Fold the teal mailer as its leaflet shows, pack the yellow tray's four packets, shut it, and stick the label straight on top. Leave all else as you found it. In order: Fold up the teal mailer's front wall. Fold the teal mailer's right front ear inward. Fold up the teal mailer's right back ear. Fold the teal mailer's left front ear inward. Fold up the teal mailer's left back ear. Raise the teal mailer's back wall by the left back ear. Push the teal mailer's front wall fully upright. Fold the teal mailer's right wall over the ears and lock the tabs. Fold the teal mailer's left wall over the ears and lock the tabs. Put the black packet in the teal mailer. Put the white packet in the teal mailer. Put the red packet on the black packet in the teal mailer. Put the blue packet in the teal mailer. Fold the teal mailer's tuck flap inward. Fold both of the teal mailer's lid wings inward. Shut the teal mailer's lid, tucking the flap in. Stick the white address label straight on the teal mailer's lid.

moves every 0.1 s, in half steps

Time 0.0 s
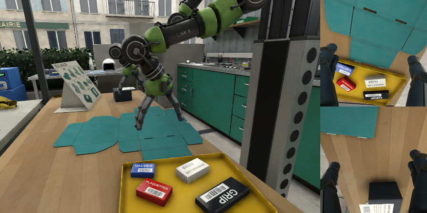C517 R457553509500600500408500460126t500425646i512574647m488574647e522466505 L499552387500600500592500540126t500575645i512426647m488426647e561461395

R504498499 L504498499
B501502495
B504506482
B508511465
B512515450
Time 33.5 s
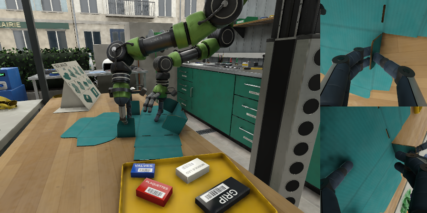C517 R490565439468571438467430437078t500452645i512547647m488547647e576483495 L466559408499597526505526403000t500506645i512492647m488492646e545469398

L512496504500498507500
L525490505499496516500
L538488505498494521500
L545488505497494524500
L549492507497494524500
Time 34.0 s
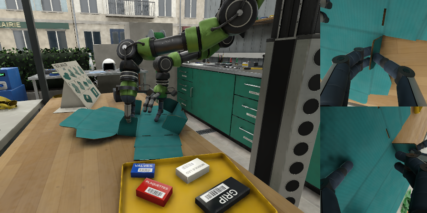C517 R490565439468572438467430437078t500452645i512547647m488547647e576483495 L470558408488596524505525403000t500506645i512492647m488492646e558476397

L550496509498494521500
L550502509497494517500
L550506509495496511500
L548512510497498507500
L547516511496498505500
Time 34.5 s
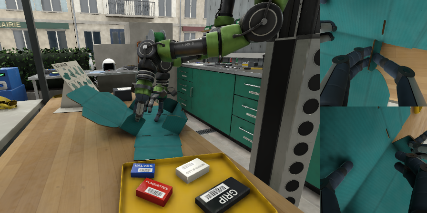C517 R490565439468572438467430437078t500452645i512547647m488547647e576483495 L478557410474594521505523403000t500506644i512492647m488491646e573481396

Rt500471495 L547522511498498504500
L545526512497498502500t500481490i500521489m500517492
L544530511497500502500
L541532510495500503500
L540536509496500505500t500483491i500523487
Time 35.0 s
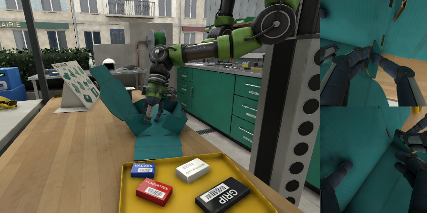C517 R490565439468571438467430437078t500452645i512547647m488547647e576483495 L486561412469593518505521402000t500504643i512490648m488491646e582483395

L536540507
L532542507498500501500
L528544505497500499500
L518542505t500484492i500526486
L512540504
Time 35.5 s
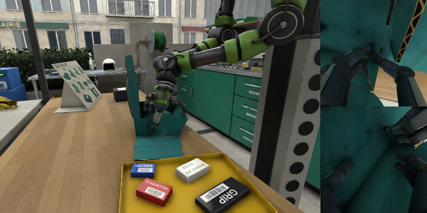C517 R490565439468571438467430437078t500452645i512547647m488547647e576483495 L491568412465592516505519402000t500504643i512489649m488492645e586484394

L507530503
Lt500485493i500527484m500515493
Lt500482490i500523488
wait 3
L501520502
R506518505 L499520503
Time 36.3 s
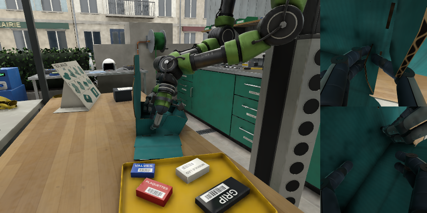C517 R490565439468571438467430437079t500452645i512547647m488547647e575483495 L491569413465592517505520402000t500502642i512487649m488491645e585484394

R510490508
R518456512496502501500
R542426522494506502500
R565408530489512505500t500487496
R587402537488516508500t500514503
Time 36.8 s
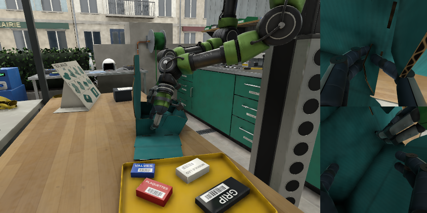C517 R495555441465569437466428440105t500425641i512547647m488547647e585484499 L491569413466592517505520402000t500502641i512486649m488491645e585484394

R602412541487518509500t500524505
R612436546487520509500t500522504
R619466549487520509500
R612502546488518508500
R598532539490514507500
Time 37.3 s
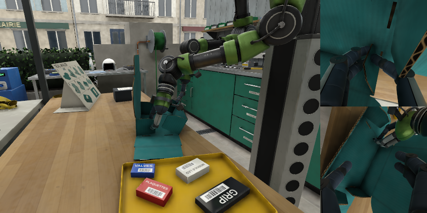C517 R517544450452562437463421451080t500450646i512547647m488547647e613480513 L491569413465592517505520402000t500502641i512486649m488491645e585484394

R570562527
R542580515
R505566507
R474538501
R452510497
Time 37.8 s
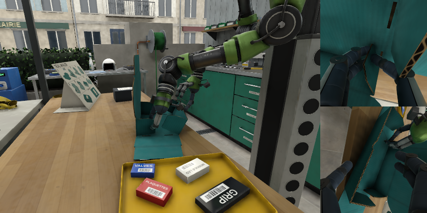C517 R524555454449559437463419454080t500450646i512547647m488547647e619478515 L491569413465592517505520402000t500502641i512486649m488491645e585484394

R443494496
R441486495
R443484498
R457488498
R474494498
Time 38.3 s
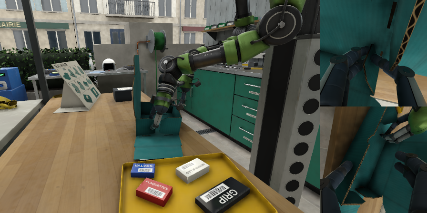C517 R514553453449559437463419454080t500450646i512547647m488547647e612481510 L491569413465592517505520402000t500502641i512486649m488491645e585484394

Rt500501500
Rt500502499
hold
hold
Rt500506500i500495500m500495500 L504514499502498513500t500488495i500522491m500513495
L508512497505494528500t500490497i500520492m500511496
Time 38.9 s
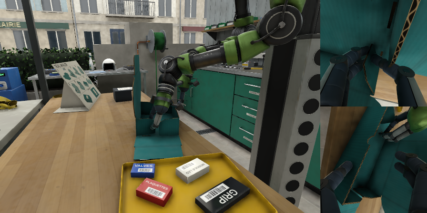C517 R513553453449559437463419454078t500451645i512547647m488547647e611481510 L491569413464592517505520402000t500502641i512486649m488491646e586484394

Rt500506501 L510508498507490539500t500492498i500518493m500510497
Rt500506501i500495500m500495500 L510506498508490543500t500493498i500517493m500509496
Rt500505500 L509510499506492540500t500494498i500515494m500509496
Rt500505500 L507516500502492535500t500494498i500514495
Rt500501500 L507522500500492532500t500495498i500513495m500509496
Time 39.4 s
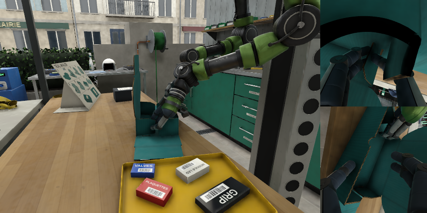C517 R512553453449559437463419454066t500456646i512540647m488540647e611481510 L491569413439577518505526404000t500502643i512487648m488489647e596484390

Rt500505500i500496500m500496500 L506528501499492530500i500512496
Rt500509499i500493499m500493499 L507532500498492528500t500496499
Rt500510499i500493499m500493499 L509534499497494527500
Rt500501500i500503500m500503500
R502500499 L506522498498498508500t500497499i500513495m500509496
